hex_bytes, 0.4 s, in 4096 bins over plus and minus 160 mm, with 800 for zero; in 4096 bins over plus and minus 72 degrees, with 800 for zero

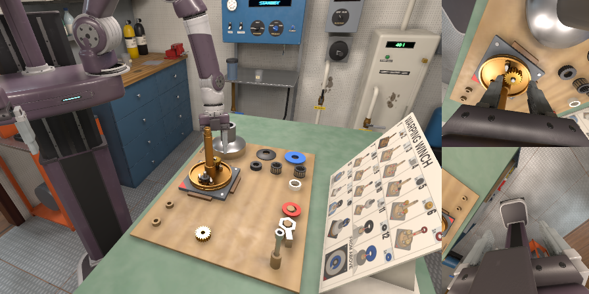R -439 255 401, 0 100 0, -87 0 -50, 94. L -31 446 691, 2 97 -24, 99 1 10, 50. Base. Camera 548, -2 53 85, 100 3 0

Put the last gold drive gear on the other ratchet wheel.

8007FB800800800800000631A2C63B7C78E95AA737800800800
